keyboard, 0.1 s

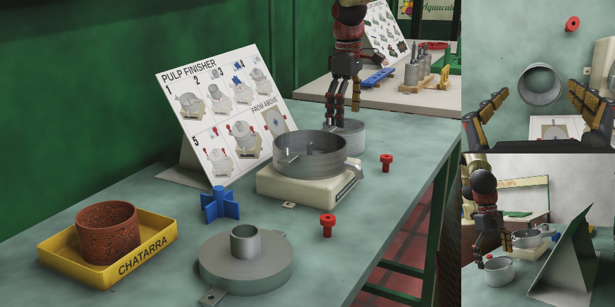R 282 419 1265, 0 100 0, -56 1 -83, 128. Base. Camera 510, -2 37 93, 100 5 0

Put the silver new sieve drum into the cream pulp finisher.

> a1 f3
